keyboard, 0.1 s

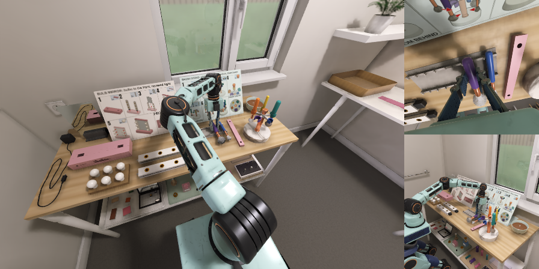R 78 584 621, 8 97 -22, 95 0 32, 24. Base. Head -18 47. Camera 622, 0 73 69, 100 0 0

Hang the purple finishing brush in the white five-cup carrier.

> d1 r14 s1 j1 x24
